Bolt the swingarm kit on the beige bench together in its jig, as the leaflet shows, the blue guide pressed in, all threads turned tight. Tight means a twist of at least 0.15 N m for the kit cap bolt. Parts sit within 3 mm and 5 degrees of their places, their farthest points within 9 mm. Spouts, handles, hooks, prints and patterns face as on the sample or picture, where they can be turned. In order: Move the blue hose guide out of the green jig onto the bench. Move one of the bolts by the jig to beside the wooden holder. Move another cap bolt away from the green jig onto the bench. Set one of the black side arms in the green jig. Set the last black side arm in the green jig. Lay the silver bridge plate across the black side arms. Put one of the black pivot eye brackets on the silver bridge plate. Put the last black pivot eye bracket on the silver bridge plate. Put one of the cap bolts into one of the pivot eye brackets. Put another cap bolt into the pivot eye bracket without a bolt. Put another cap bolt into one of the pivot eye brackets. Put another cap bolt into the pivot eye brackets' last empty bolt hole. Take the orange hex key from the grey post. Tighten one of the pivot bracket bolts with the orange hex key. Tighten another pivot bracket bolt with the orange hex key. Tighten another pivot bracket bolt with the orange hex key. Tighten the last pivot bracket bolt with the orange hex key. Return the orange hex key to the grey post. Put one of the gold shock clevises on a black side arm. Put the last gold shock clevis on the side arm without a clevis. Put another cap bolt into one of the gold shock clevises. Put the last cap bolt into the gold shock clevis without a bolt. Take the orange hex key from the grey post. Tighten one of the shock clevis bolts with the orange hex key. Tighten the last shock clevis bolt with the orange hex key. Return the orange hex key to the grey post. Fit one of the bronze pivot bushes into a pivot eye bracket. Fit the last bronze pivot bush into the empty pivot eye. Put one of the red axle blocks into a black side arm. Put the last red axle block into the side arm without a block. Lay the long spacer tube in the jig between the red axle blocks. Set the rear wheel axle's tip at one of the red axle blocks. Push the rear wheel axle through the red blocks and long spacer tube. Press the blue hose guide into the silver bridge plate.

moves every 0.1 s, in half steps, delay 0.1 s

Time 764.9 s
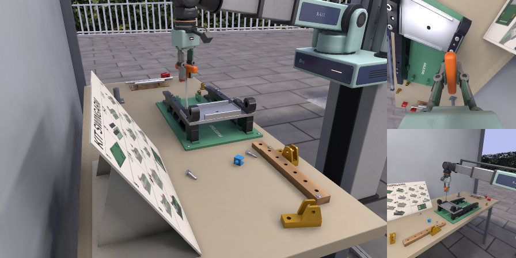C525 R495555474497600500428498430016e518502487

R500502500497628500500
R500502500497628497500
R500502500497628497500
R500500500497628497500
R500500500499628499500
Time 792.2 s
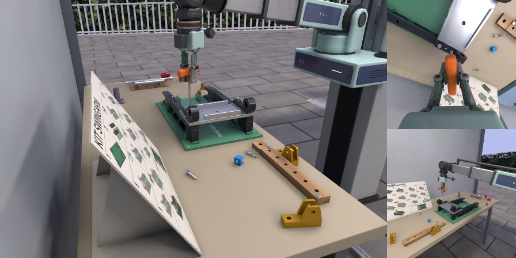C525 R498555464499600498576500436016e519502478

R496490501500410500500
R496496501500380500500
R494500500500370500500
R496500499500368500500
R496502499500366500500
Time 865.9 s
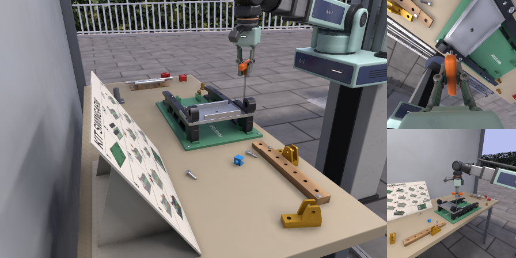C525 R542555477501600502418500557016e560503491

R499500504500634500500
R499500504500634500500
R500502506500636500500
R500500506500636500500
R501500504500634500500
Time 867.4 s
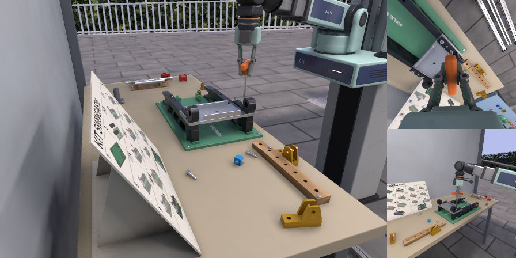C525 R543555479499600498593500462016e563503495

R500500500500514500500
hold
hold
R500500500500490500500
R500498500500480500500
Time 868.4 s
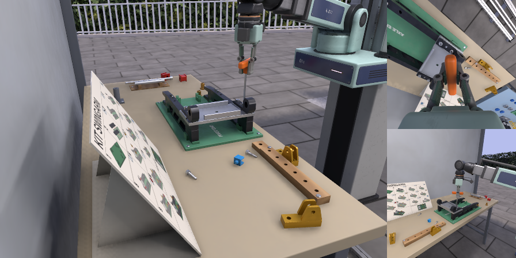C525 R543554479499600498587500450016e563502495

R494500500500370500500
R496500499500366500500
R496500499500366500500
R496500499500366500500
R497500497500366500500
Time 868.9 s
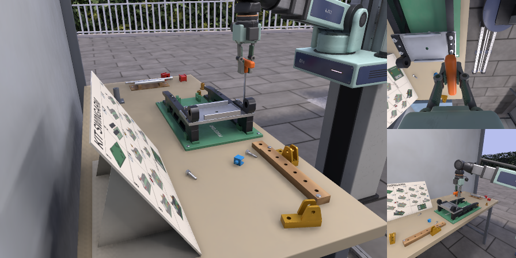C525 R542553479501600498591500541016e561502495

R497500497500366500500
R499500496500364500500
R499500496500366500500
R500500494500366500500
R500502494500366500500
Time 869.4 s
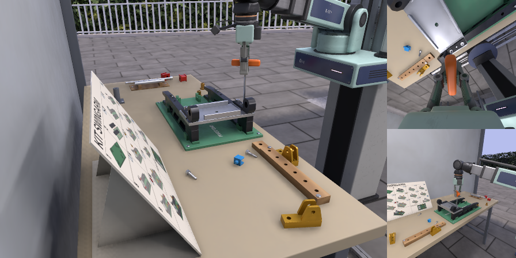C525 R541553478502600500514500599016e559502493

R501502496500364500500
R501500496500364500500
R504500496500366500500
R504500496500366500500
R506500497500366500500
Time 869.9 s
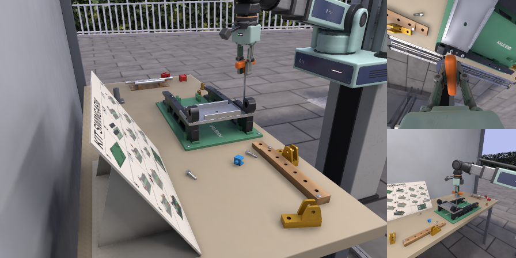C525 R541554477502600502424500565016e560502492

R504500499500366500500
R504500501500366500500
R504500501500366500500
R506500503500364500500
R506500503500364500500
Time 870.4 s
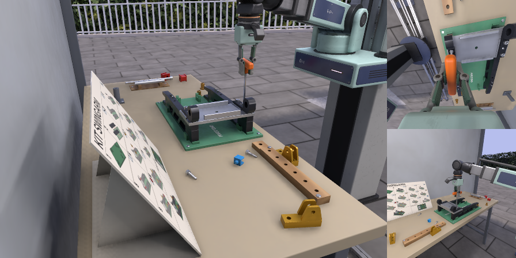C525 R542554477500600502404500471016e562502491

R504502504499366501500
R501502504499366501500
R501502504500374500500
R500502503500410500500
hold
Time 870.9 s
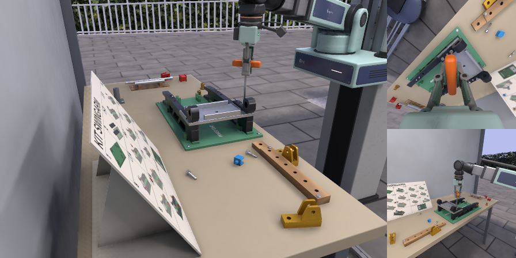C525 R543554478498600500473500404016e564502493

R500504500500496500500
R500506500500524500500
R500506497500564500500
R499504496500598500500
R499502496500622500500
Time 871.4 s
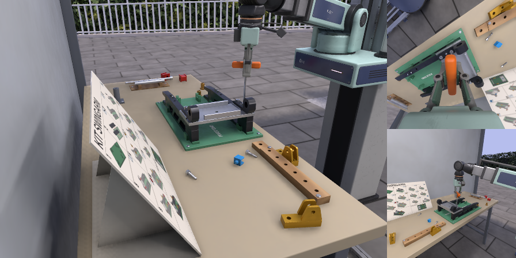C525 R543555478498600500478500402016e564503493

R496502496500632500500
R497502497500634500500
R496502499500634500500
R496502499500634500500
R496500499500634500500
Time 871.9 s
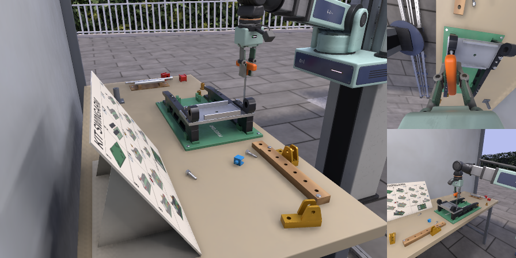C525 R543555477499600502408500461016e562503491

R494500500500636500500
R496500501500636500500
R496500501500634500500
R497500503500634500500
R497500503500634500500
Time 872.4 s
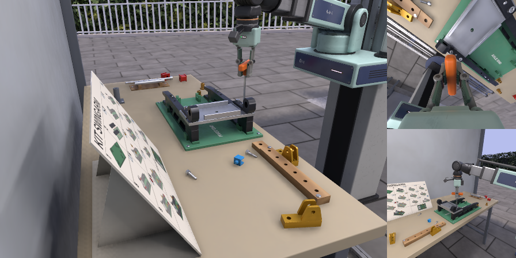C525 R542555477501600502418500557016e560503491

R499500504500634500500
R499500504500634500500
R500500506500634500500
R500500506500634500500
R501500504500636500500
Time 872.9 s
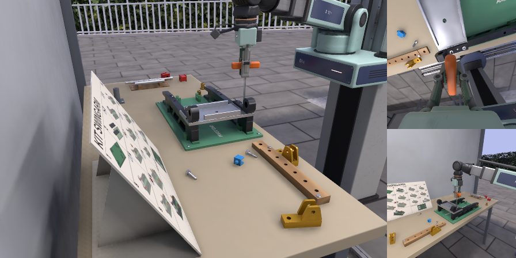C525 R541555478502600500504500600016e559503493

R501500504500636500500
R503500503500634500500
R503500503500634500500
R504500501500634500500
R504500501500634500500
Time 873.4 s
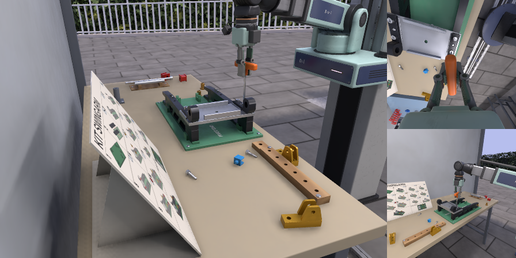C525 R542555479501600498587500550016e560503495

R506500500500634500500
R506500500500636500500
R504500499500628500500
R503500500500590500500
R501500499500546500500
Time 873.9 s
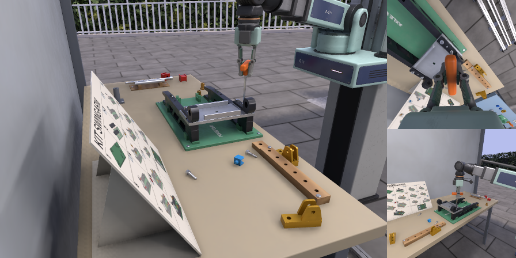C525 R543555479499600498589500454016e563503495

hold
hold
hold
R500500500500490500500
R500498500500480500500
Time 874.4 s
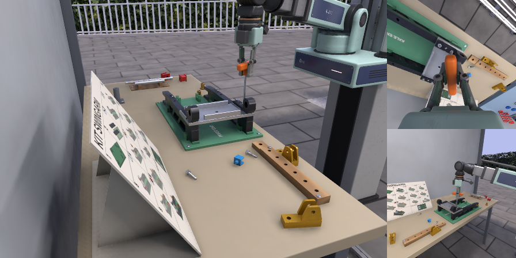C525 R543555479499600498578500437016e563503495

R500492500500482500500
R499486501500482500500
R499486501500452500500
R496492501500412500500
R496498501500380500500
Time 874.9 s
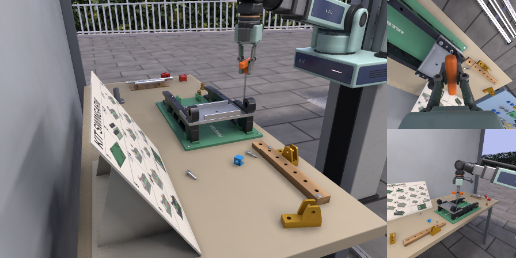C525 R543554479499600498587500450016e563502495

R494500500500370500500
R496500499500366500500
R496500499500366500500
R496500499500366500500
R497500497500366500500
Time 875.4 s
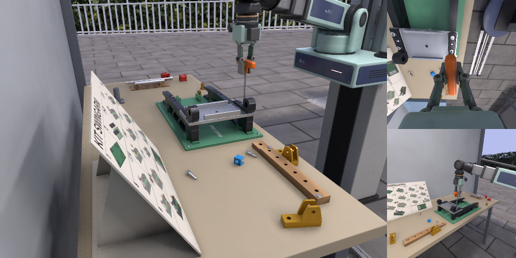C525 R542554479501600498587500550016e561502495

R497500497500366500500
R499500496500364500500
R499500496500364500500
R500500494500366500500
R501500496500366500500
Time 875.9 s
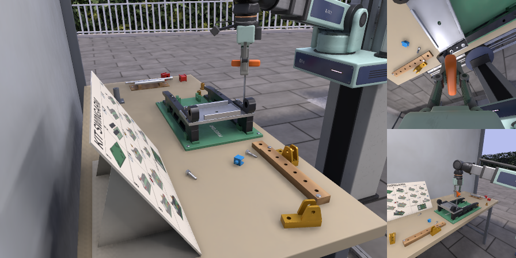C525 R541554478502600500504500600016e559502493

R501502496500366500500
R503502497500366500500
R503500497501366501500
R504500496501366501500
R506500497500364500500
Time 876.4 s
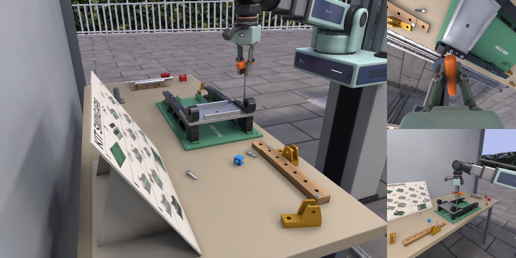C525 R542554477501600502418500557016e560502492

R504500499500364500500
R504500501500366500500
R504500501500366500500
R504500501500366500500
R504500501500366500500
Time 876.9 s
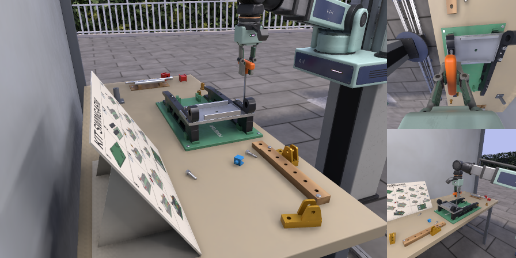C525 R543554477499600502408500461016e562502491

R503500503500366500500
R501500504500366500500
R501502504500372500500
R501502504500410500500
R501504501
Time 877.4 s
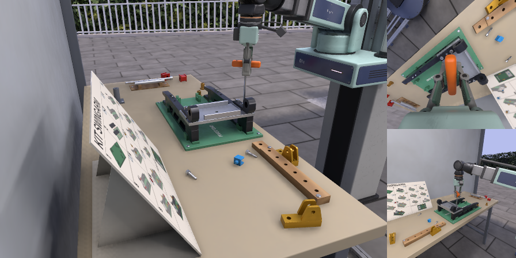C525 R543554478498600500481500402016e563502493

R500506500500496500500
R500508500500524500500
R500506497500560500500
R500502497500594500500
R499500496500616500500
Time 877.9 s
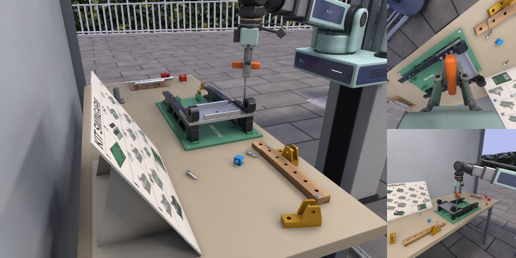C525 R543555478498600501472500404016e563503493

R497500497500624500500
R497500497500626500500
R497500497500628500500
R496500499500628500500
R496500499500626500500
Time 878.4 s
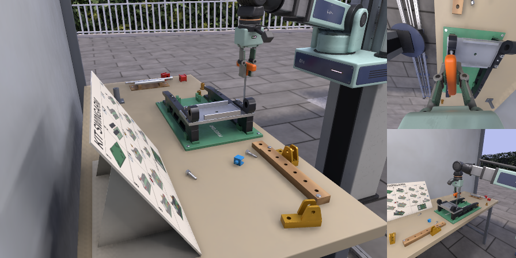C525 R543556477499600502406500465016e562503491

R494500500500626500500
R494500500500626500500
R496500501500628500500
R496500501500628500500
R497500503500626500500
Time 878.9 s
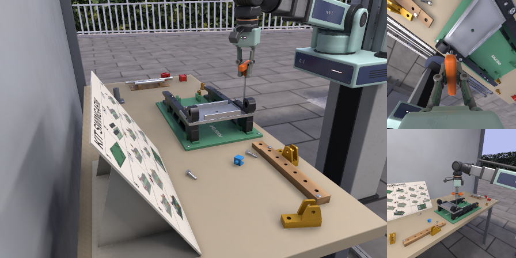C525 R542556477501600502417500556016e560503491

R499500504499626501500
R499500504499626501500
R499500504500628500500
R499500504500628500500
R500500503500628500500
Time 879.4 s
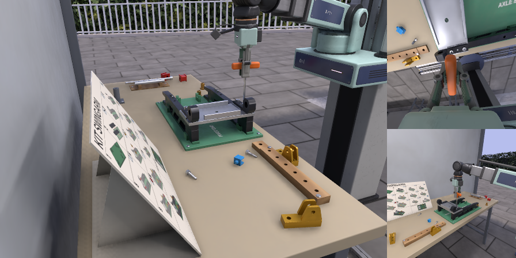C525 R541556478502600500497500600016e560503493

R501500504499626501500
R501500504500626500500
R503500503499626499500
R503500503500620500500
R503500503499586501500
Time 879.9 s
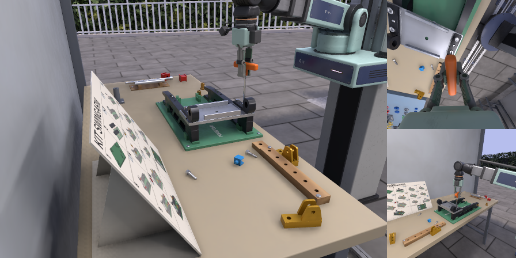C525 R542556479502600498579500561016e560503495

hold
R500500500500514500500
hold
hold
R500500500500524500500
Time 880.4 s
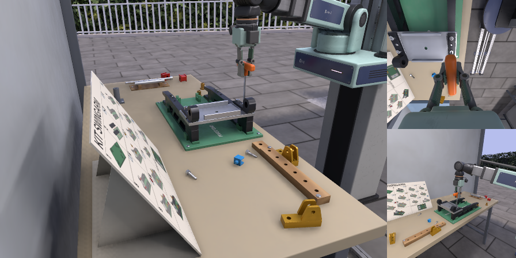C525 R542556479501600498593500536016e561504495

R501500501499546501500
R503500500499564501500
R503500500499564501500
R501500499500546500500
R500500500500524500500
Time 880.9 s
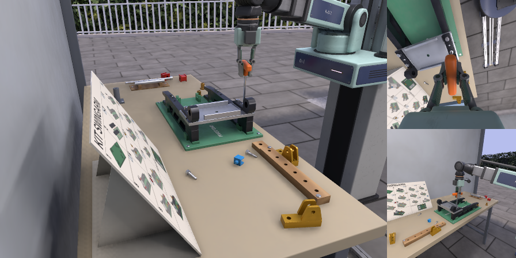C525 R542556479500600498600500501016e562504495

hold
hold
hold
R500500500500524500500
R501500499500548500500
R501500499500564500500
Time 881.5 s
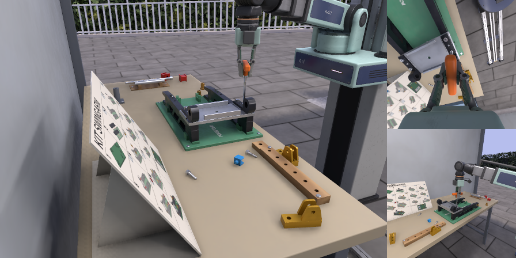C525 R542556479500600498600500492016e562504495

R503500500499564501500
R501500499499546501500
hold
R500500500500510500500
hold
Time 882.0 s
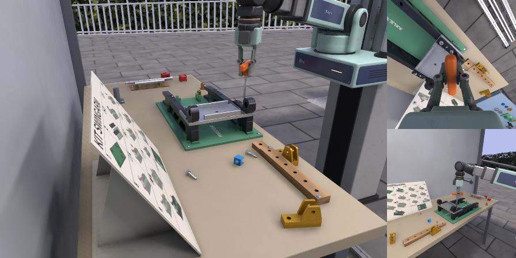C525 R543556479499600498590500456016e563504495

hold
R500500500499490501500
R500498500499480501500
R500492500500480500500
R499486499500482500500
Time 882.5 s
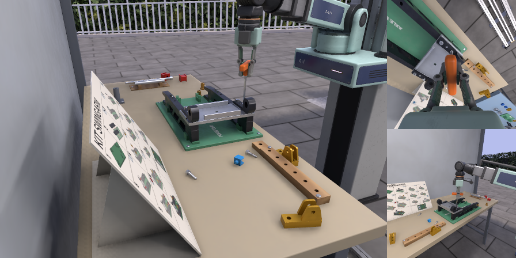C525 R543556479499600498591500459016e563504495

R497486500500458500500
R497492500500424500500
R496498501500396500500
R497500500500386500500
R496500499500384500500
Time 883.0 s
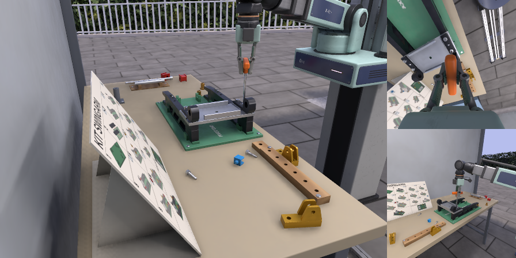C525 R542554479500600497600500498016e562502495

R496500499500384500500
R496500499500384500500
R497500497500384500500
R499500496500384500500
R499500496501384501500
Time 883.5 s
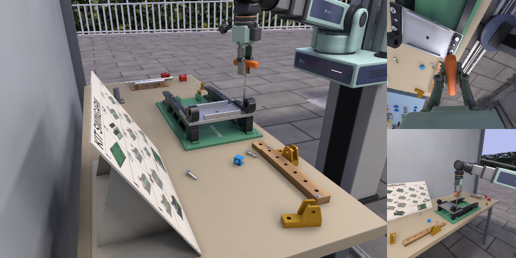C525 R541554479502600498566500575016e560502495

R499502496501384501500
R500502497500390500500
R500504497500422500500
R500506500
R500508500500498500500
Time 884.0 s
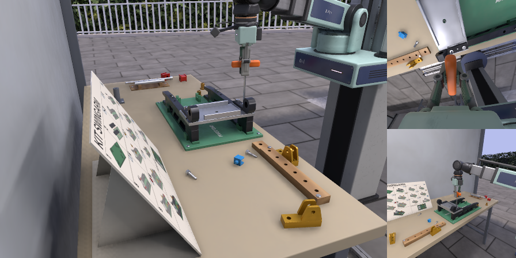C525 R541554478502600500491500600016e559502493

R500508500500522500500
R499506501500542500500
R500504503500556500500
R500502503500566500500
R500502503500568500500
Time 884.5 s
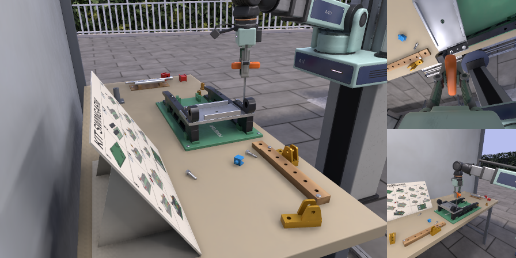C525 R541556478502600500505500600016e559503493

R500502500500550500500
R500502500
R500502500
hold
hold
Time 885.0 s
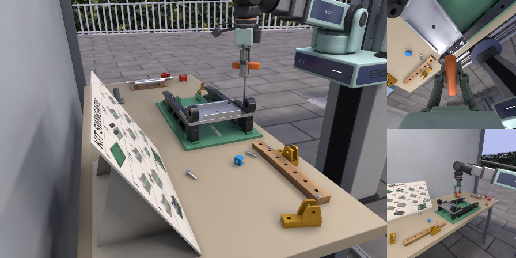C525 R541556478502600499534500594016e560503494

R500502500500536500500
R500502503500562500500
R500502503500560500500
hold
R500502500
